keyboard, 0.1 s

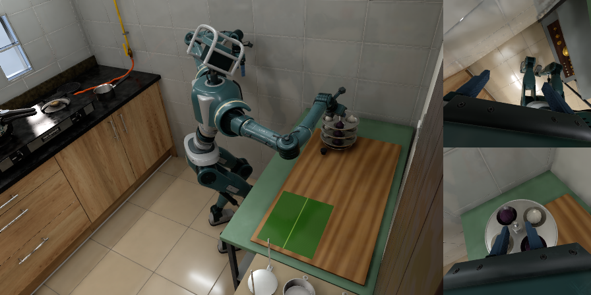R 469 943 1394, 52 71 48, 68 0 -73, 34. L 4 876 1861, 0 100 0, 28 0 -96, 110. Base. Camera 1143, -7 61 79, 99 12 0

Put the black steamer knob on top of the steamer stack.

R> a12 r9 s14 e1 z12
